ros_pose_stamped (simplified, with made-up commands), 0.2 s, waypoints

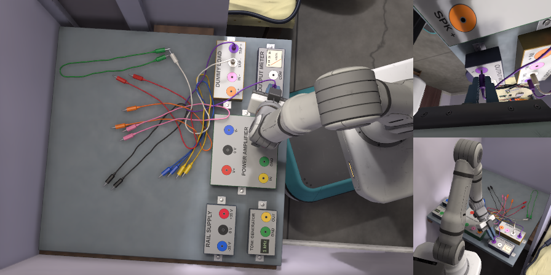R 311 -155 72, -34 -54 -77, 85 -53 0, 11. Base. Camera 551 51 1427, -2 -9 -100, -96 27 -1
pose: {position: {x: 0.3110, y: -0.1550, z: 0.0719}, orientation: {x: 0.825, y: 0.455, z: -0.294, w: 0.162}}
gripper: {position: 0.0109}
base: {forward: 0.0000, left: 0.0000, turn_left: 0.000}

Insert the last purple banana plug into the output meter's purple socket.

pose: {position: {x: 0.3113, y: -0.1548, z: 0.0554}, orientation: {x: 0.825, y: 0.456, z: -0.294, w: 0.161}}
gripper: {position: 0.0000}
base: {forward: 0.0003, left: 0.0000, turn_left: 0.000}
